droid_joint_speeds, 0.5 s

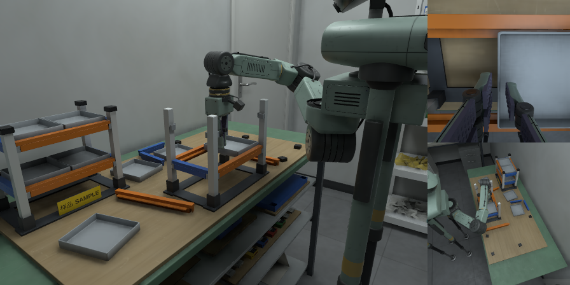R joints 61 108 -64 127 120 -100 73, 552 46 155, 0 -1 -100, 0 -100 1, 17. Torso joints 614. Base. Camera 1 809 461, 57 -76 -31, -80 -60 -1

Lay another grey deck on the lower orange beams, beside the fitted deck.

[-0.19, 0.04, -0.14, -0.51, -0.13, -0.11, -0.28, 0.72, -0.001, 0.000, 0.000, 0.000]
